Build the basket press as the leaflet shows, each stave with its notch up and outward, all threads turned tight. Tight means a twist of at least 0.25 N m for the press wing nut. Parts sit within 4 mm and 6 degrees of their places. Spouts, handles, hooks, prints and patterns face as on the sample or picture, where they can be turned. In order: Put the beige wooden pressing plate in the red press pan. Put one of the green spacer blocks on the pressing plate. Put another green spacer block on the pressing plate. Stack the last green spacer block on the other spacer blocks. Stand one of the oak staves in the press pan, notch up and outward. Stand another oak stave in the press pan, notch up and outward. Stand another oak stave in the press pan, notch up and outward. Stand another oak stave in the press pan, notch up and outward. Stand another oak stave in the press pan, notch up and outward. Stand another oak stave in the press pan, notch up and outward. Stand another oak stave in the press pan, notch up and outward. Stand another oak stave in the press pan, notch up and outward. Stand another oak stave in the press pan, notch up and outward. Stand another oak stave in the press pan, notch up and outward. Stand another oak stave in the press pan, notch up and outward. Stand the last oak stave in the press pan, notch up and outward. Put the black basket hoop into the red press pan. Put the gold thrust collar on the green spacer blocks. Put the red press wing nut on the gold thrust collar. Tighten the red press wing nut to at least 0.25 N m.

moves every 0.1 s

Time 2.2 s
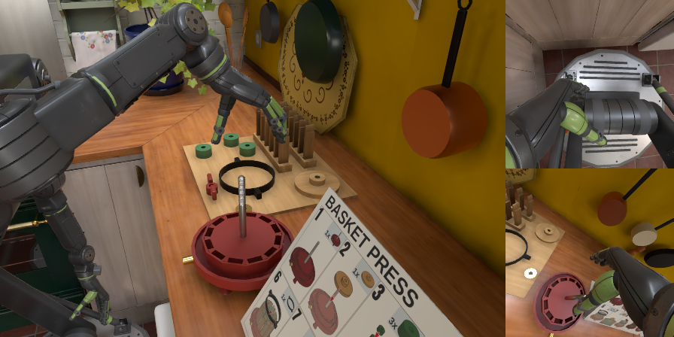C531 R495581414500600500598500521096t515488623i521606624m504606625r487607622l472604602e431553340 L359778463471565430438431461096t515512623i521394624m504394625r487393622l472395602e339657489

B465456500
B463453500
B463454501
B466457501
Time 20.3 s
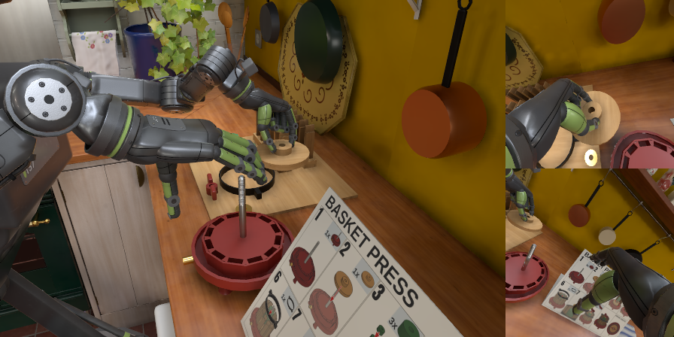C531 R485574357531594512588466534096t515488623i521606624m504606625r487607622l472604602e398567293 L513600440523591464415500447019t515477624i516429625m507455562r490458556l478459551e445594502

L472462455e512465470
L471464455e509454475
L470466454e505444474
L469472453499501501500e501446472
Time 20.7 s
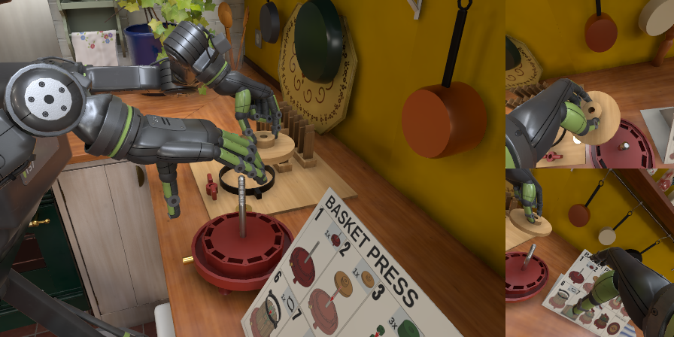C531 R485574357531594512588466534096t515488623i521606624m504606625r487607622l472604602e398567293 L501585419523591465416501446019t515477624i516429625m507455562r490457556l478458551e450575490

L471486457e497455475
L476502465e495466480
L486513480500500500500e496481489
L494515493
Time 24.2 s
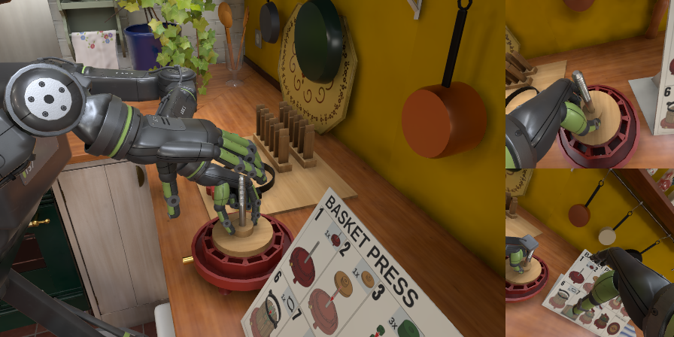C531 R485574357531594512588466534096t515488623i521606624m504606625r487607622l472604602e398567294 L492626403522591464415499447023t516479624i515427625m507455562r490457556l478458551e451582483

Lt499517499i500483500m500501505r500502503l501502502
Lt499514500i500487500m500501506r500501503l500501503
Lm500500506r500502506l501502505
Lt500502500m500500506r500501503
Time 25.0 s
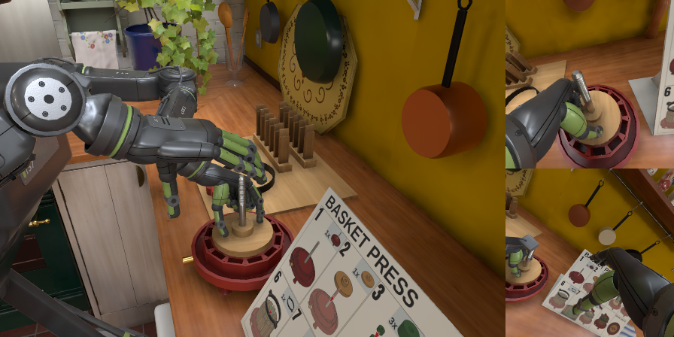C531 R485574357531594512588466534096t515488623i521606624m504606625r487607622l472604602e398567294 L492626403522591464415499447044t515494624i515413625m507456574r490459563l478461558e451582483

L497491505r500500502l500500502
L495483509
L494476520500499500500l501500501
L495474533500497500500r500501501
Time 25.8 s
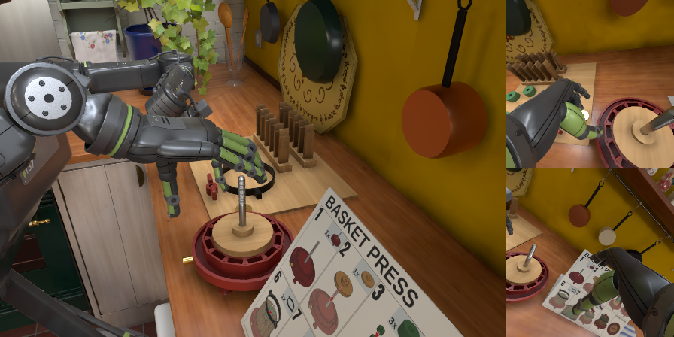C531 R485573357532594512588466535096t515488623i521606624m504606625r487607622l472604602e398567294 L490618434529591469428499430044t515494624i515413625m507456574r490460566l479461559e446578504

L503510564501481500500e486506538
L503509564500481500500e484505536
L503509564500481500500e482505535
L503509564501481500500e481505533
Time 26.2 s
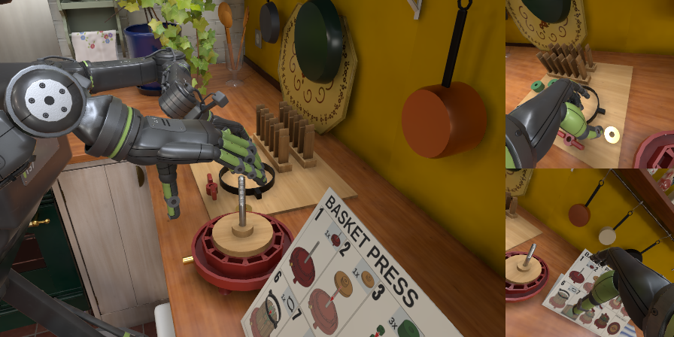C531 R485574357531594512588466534096t515488623i521606624m504606625r487607622l472604602e398567293 L491622461537591479451500413044t515494624i515413625m507456574r490460566l479461559e439580520

L503508564501481500500e480505530
L503509564500481500500e478506529
L503509563500481500500e478503527
L503510563501482500500e477502526
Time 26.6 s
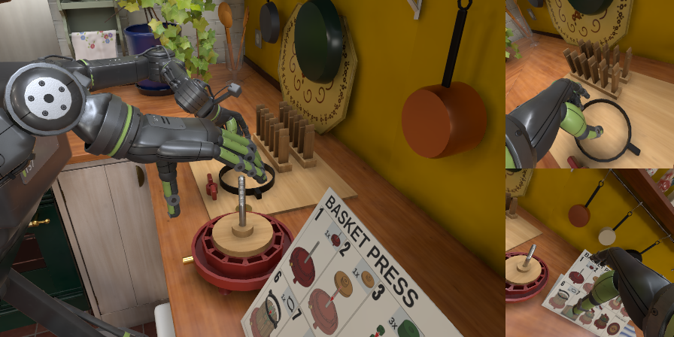C531 R485574357531594512588466535096t515488623i521606624m504606625r487607622l472604602e398567293 L492626489541591490477500403044t515494624i515413625m507456574r490460566l479461559e428582533

L503510563501482500500e479503521
L504507563500482500500e480502518
L503510557500485500500e481504516
L503511549500490499500e484501513
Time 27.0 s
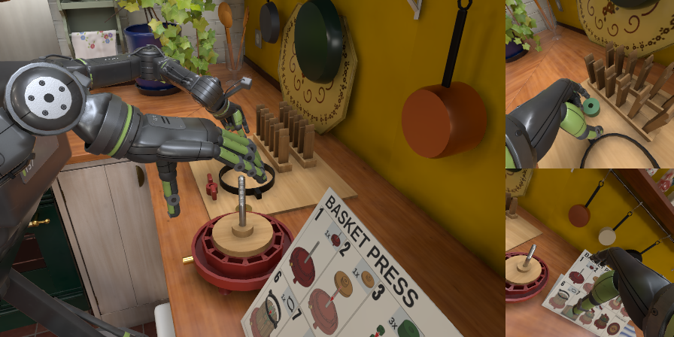C531 R485573357532594512588466535096t515488623i521606624m504606625r487607622l472604602e398567293 L493631515542591500500500400044t515494624i515413625m507456574r490460566l479461559e419583542

L502513534501495500500e488504509
L500511520500498500500e493503505
L499506508e497500502
L499502502e500501500
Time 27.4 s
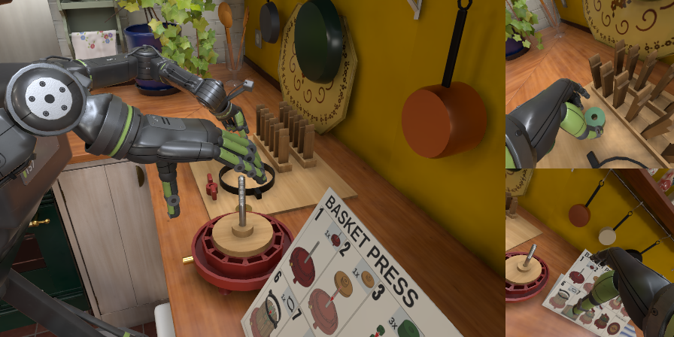C531 R485573357531594512588466535096t515488623i521606624m504606625r487607622l472604602e398567293 L493635523542591501503500400044t515494624i515413625m507456574r490460566l479461559e414584545

Le501501499
hold
hold
hold
hold
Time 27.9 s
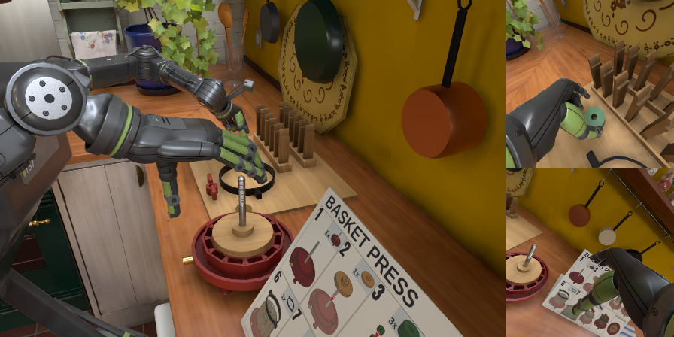C531 R485574357531594512588466535096t515488623i521606624m504606625r487607622l472604602e398567293 L493635523542591501503500400044t515494624i515413625m507456574r490460566l479461559e414584545

hold
L499499499
hold
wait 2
L499505499
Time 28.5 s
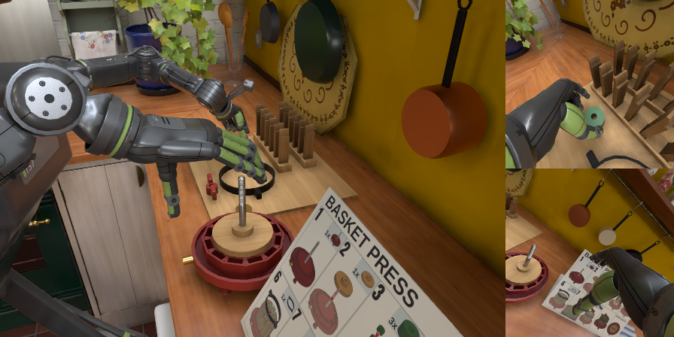C531 R485574357531594512588466535096t515488623i521606624m504606625r487607622l472604602e398567293 L493635522542591501503500400044t515494624i515413625m507456574r490460566l479461559e415584544

L499511497
L499516497
L499517498501499500500
L499514499
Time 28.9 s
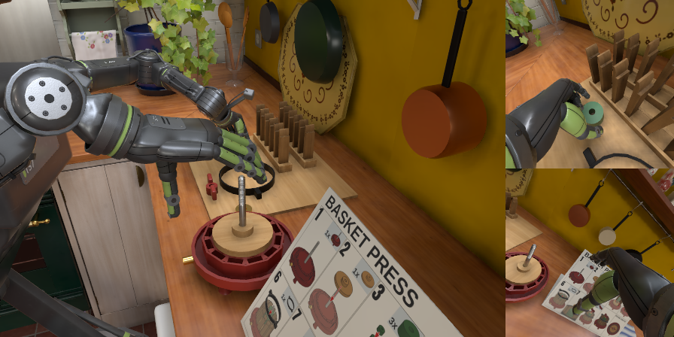C531 R485573357531594512588466535096t515488623i521606624m504606625r487607622l472604602e398567293 L493640521542591501503500400044t515494624i515413625m507456574r490460566l479461559e416587543

L499510500
L498505500
L498502500
hold
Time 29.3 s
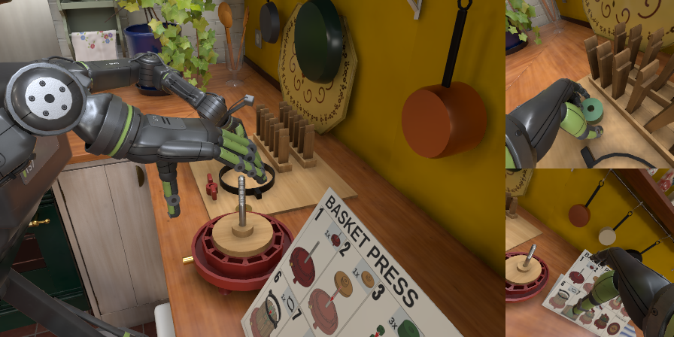C531 R485573357531594512588466535096t515488623i521606624m504606625r487607622l472604602e398567293 L493644521542591502504501400044t515494624i515413625m507456574r490460566l479461559e416588543

hold
Lt500495500i500506500
hold
Lt500495500i500506500
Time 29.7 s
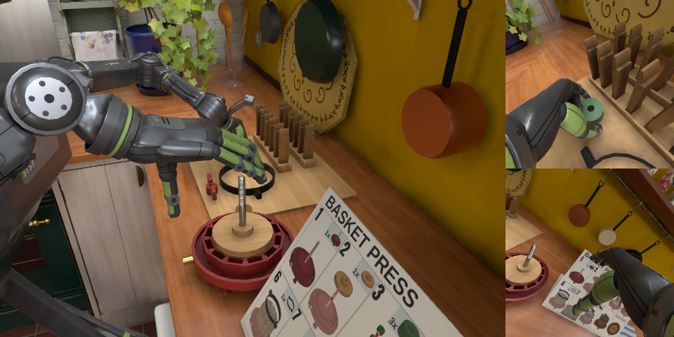C531 R485573357531594512588466535096t515488623i521606624m504606625r487607622l472604602e398567293 L493645521542591502504501400038t515490624i515418625m507456574r490460566l479461559e416588543

Lt500496500i500506500
Lt500496500i500505500
Li500505500
Lt500496500i500505500
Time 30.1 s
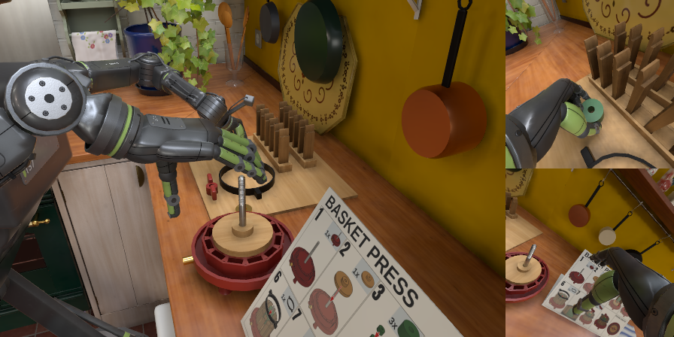C531 R485573357531594512588466535096t515488623i521606624m504606625r487607622l472604602e398567293 L493645521542591502504501400031t515486624i515424625m507456574r490460566l479461559e416588543

Lt500496500i500504500
Lt500499500i500501500
Lt501492499i501508499m500500499r500500499l500500499
Lt501484498i502516497m500500497r500500497l500500497
Lt502479496i503521495
Lm500500497r500500497l501500497
Lt501477496i502522495m500500497r500500497
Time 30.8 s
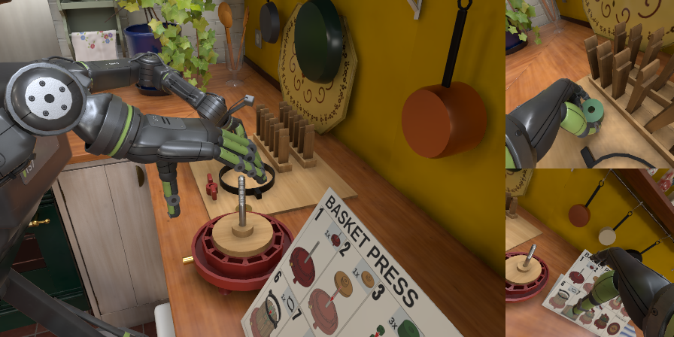C531 R485574357531594512588466535096t515488623i521606624m504606625r487607622l472604602e398567293 L493645521542591502504501400027t515484624i516426625m507456571r490460563l479461556e416588543

L499497500m500500497l501499498
L499490499m500500497r500500497l500500498
L499481496
L498474484500502499500t502478495m500500497r500499497l500500498
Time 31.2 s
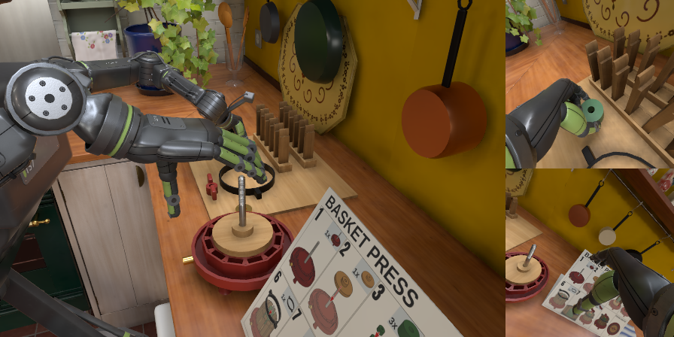C531 R485573357531594512588466535096t515488623i521606624m504606625r487607622l472604602e398567293 L493641520542591502504501400027t515483624i514426625m507456567r490460559l479460554e416587543

L498469469500504499500e513490491
L497468454500507500500m500500497l500499498e520488485
L497468443500510500500m500499498r499499499e526489477
L496471438500511501500e528491473
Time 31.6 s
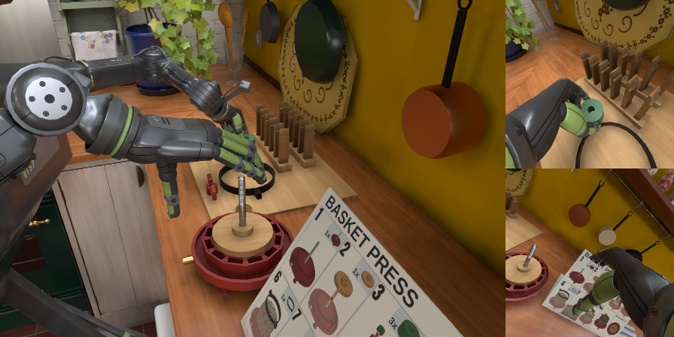C531 R485574357531594512588466535096t515488623i521606624m504606625r487607622l472604602e398567293 L493630506543590499496501400027t515483624i514426625m507456564r490459557l479460552e424583537

L497472438499512500500e528491469
L496474438500512500500m500500499r500499499l500499499e527489468
L496472438500512500500e526475463
L496473437499512500500e523461460
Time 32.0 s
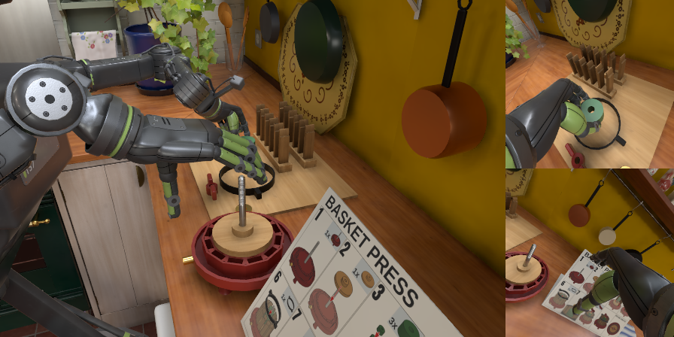C531 R485574357531594512588466534096t515488623i521606624m504606625r487607622l472604602e398567293 L493618478541591492479501402027t515483624i514426625m507455563r490458556l478459551e437576523

L496472438499512500500e518457459
L496473439500512500500e514460456
L496472439500513500500e511469454
L496472439499513500500e508476455
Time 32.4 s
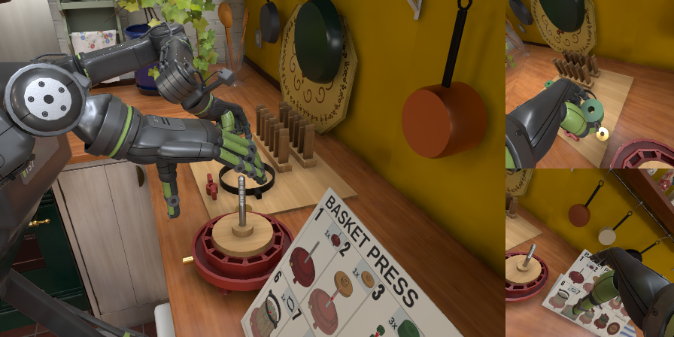C531 R485574357531594512588466534096t515488623i521606624m504606625r487607622l472604602e398567293 L493605447539591484460501409027t515483624i514426625m507455562r490458556l478458551e444559505

L496473439499512500500e503473454
L496472439499512500500e500474452
L496473440500512500500e499483453
L496476444500510500500e498490454
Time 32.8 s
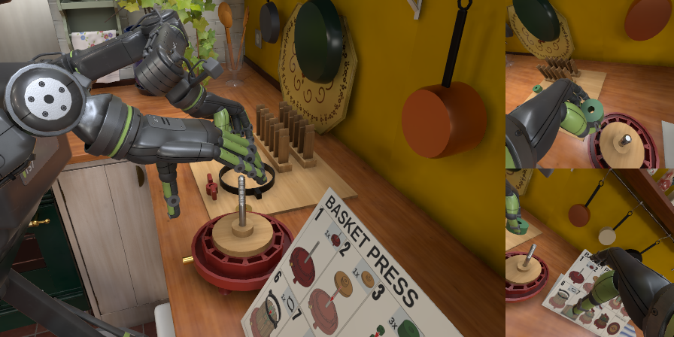C531 R485574357531594512588466534096t515488623i521606624m504606625r487607622l472604602e398567293 L492594420535591477444501417027t515483624i514426625m507455562r490458556l478458551e445549484

L497481450499507500500e496493457
L497491464499504499500
L498500478
L499502491
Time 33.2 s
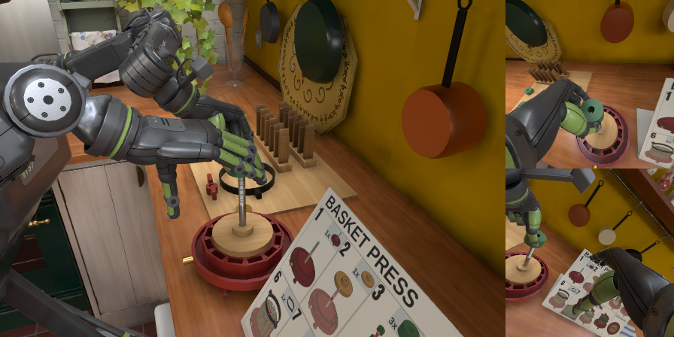C531 R485574357531594512588466534096t515488623i521606624m504606625r487607622l472604602e398567294 L492590403534591475439501421027t515483624i514426625m507455562r490458556l478458551e445548470

Lt501478495i504523494r500499500
hold
hold
hold
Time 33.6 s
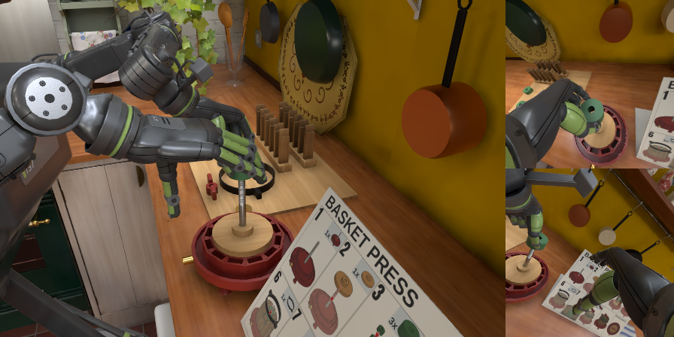C531 R485574357531594512588466535096t515488623i521606624m504606625r487607622l472604602e399567294 L492590402534590474439501421027t514483624i516426625m507455562r490457556l478458551e445548469

hold
hold
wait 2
L499502503
L499506504
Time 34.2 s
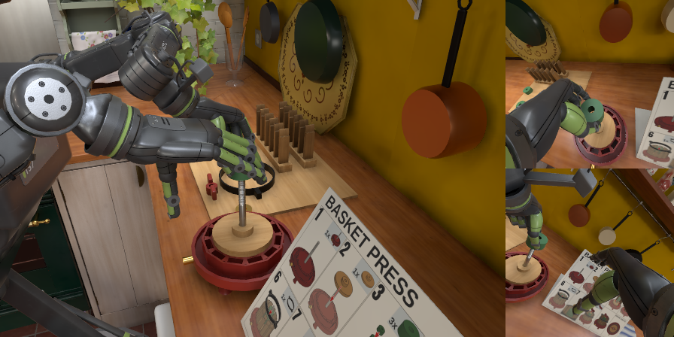C531 R485574357531594512588466534096t515488623i521606624m504606625r487607622l472604602e398567294 L492590402534590474438501421027t514483624i516426625m507455562r490457556l478458551e445549470

L499509504
L499509503
L499511502
L499516501500500501500
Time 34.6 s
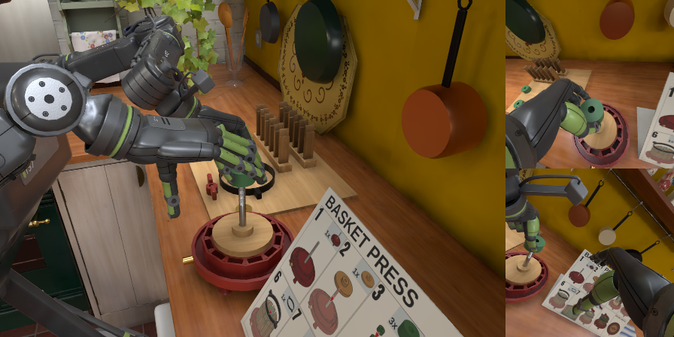C531 R485574357531594512588466534096t515488623i521606624m504606625r487607622l472604602e398567294 L492594403534590474438501421027t514483624i516426625m507455562r490457556l478458551e446551471

L499524501
L499530501
L499534501e507528500
L499534502t503478496e508535500
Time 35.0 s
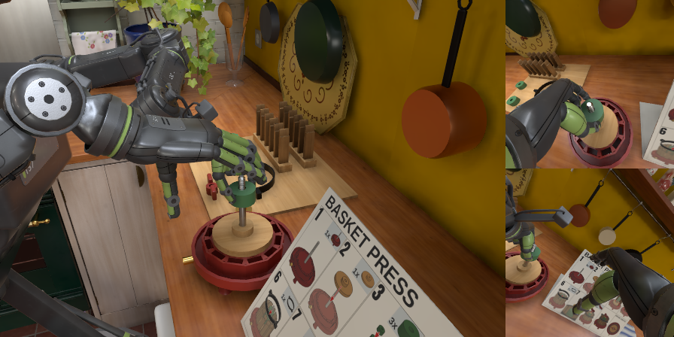C531 R485574357531594512588466534096t515488623i521606624m504606625r487607622l472604602e398567294 L493608403533591474438500421027t514483624i516426625m507455562r490457556l478458551e448559470

L499531502e506533501
L499525502499500500500e503523500
L498518501e502518499
L498511501e501513499
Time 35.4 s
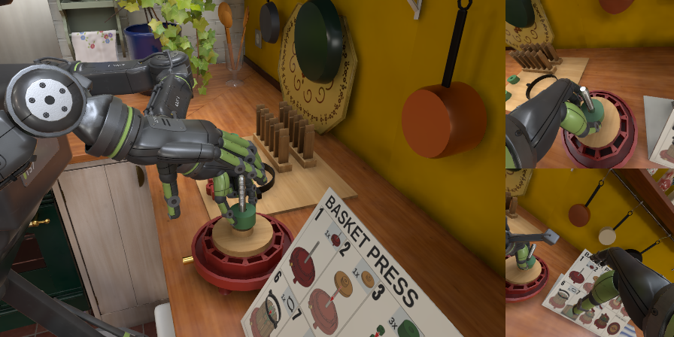C531 R485574357531594512588466535096t515488623i521606624m504606625r487607622l472604602e399567294 L493620403533591474438500421028t515484624i516427625m507455562r490457556l478458551e450571471

L499504501e500506499
Le500503499
hold
hold
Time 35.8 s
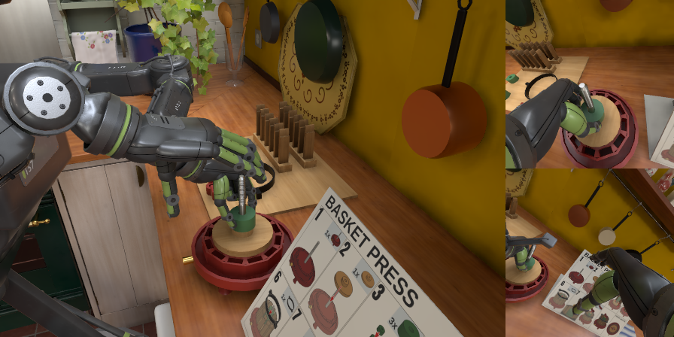C531 R485573357532594512587466535096t515488623i521606624m504606625r487607622l472604602e399567294 L493621403533591474438500421028t515484624i516427625m507455562r490457556l478458551e450572471

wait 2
Lt501488498i501511498
Lt500501500i500501500
Lt500502500i500498500
Lt500504500i500496500
